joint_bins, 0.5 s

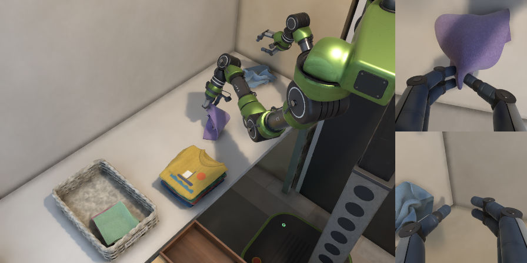R joints 25 9 121 7 -112 -17, 586 -398 1082, 86 -6 -51, 51 -4 86, 33, tips 0 -26 146, 12 24 147, -12 24 147. L joints -32 29 72 -37 -107 -64, 605 -34 930, 22 -11 -97, 3 99 -10, 7, tips 0 11 142, 12 -14 145, -12 -12 144. Torso joints 687. Base. Camera -140 978 2050, 44 -54 -72, -77 -64 1

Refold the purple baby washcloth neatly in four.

128 128 128 128 128 128 68 128 128 128 128 128 128 128 128 128 123 104 196 139 116 147 0 128 128 128 128 128 128 128 129 127 128 128 128 128
